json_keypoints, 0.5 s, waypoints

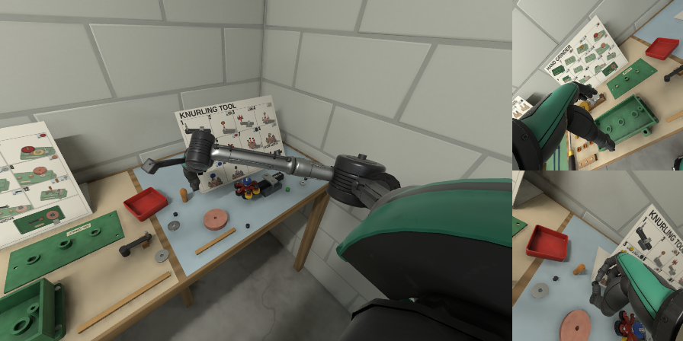R 560 -187 964, 7 -2 -100, 99 -15 7, 1, tips 17 34 107, 19 56 108, 7 45 63, -10 43 56, -22 42 51. L 439 264 1102, 0 0 -100, -100 0 0, 96, tips 15 12 123, 21 -106 124, 4 -106 125, -13 -107 122, -28 -104 102. Base. Head -38 34. Camera 102 -54 1368, 61 -50 -61, -61 -79 4
{"right": {"points": [552.1, -184.5, 1083.4, 549.9, -184.9, 963.0, 571.1, -188.2, 964.5], "thumb": [17.4, 33.6, 106.9], "index": [19.3, 55.7, 108.1], "middle": [6.7, 44.5, 62.7], "ring": [-10.2, 42.5, 56.1], "little": [-22.0, 42.0, 51.2]}, "left": {"points": [439.3, 263.7, 1222.2, 381.2, 263.8, 1102.2, 497.2, 263.9, 1102.1], "thumb": [15.1, 12.0, 123.1], "index": [21.1, -105.7, 124.2], "middle": [4.0, -106.2, 125.3], "ring": [-12.5, -106.9, 121.5], "little": [-28.1, -104.4, 102.2]}, "base": [0.0, 0.0, 0.000], "head": [-0.657, 0.598]}

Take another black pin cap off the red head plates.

{"right": {"points": [560.5, -148.9, 996.2, 559.4, -148.7, 875.8, 579.0, -152.6, 877.3], "thumb": [17.5, 39.3, 103.9], "index": [20.2, 49.8, 104.5], "middle": [6.7, 44.6, 62.6], "ring": [-10.2, 42.6, 56.6], "little": [-21.7, 41.9, 51.1]}, "left": {"points": [439.1, 263.8, 1222.1, 381.1, 263.7, 1102.1, 497.1, 263.8, 1102.0]}, "base": [0.1, 0.2, 0.000], "head": [-0.654, 0.597]}
